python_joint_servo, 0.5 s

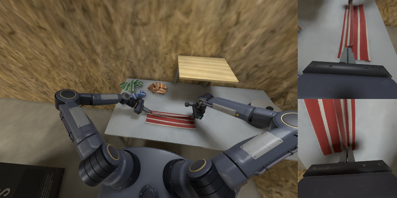R joints 47 52 51 104 108 -62 -50, 456 -276 32, 0 0 -100, 100 0 0, 2. L joints 43 65 45 102 -16 33 88, 456 68 38, 0 -80 -61, -100 0 0, 2. Torso joints 522. Base. Head 8 52. Camera 48 10 728, 61 9 -79, 14 -99 0
right.servo_j([0.817, 0.908, 0.887, 1.819, 1.882, -1.083, -0.864])
right.gripper.move(0.002)
left.servo_j([0.758, 1.127, 0.789, 1.785, -0.276, 0.582, 1.532])
left.gripper.move(0.002)
torso.move(0.522)
base.move(0.000, 0.000, 0.000)
head.move(0.141, 0.907)

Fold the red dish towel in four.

right.servo_j([0.807, 0.925, 0.876, 1.803, 1.869, -1.079, -0.863])
right.gripper.move(0.000)
left.servo_j([0.740, 1.131, 0.774, 1.769, -0.281, 0.581, 1.540])
left.gripper.move(0.000)
head.move(0.138, 0.907)
